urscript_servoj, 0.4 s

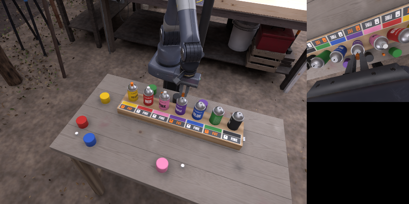R joints -28 23 103 0 55 28, 385 175 174, 0 0 -100, 1 -100 0, 13. Torso joints 554. Base. Camera 1019 262 820, -62 -23 -75, -37 93 2
servoj([-0.4940, 0.3929, 1.7944, -0.0034, 0.9523, 0.4864])
rq_move(224)
set_torso([0.554])
set_base([0.000, 0.000, 0.0000])

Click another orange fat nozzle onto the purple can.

servoj([-0.4915, 0.4254, 1.8102, -0.0034, 0.9036, 0.4841])
rq_move(240)
set_base([0.000, 0.000, -0.0001])
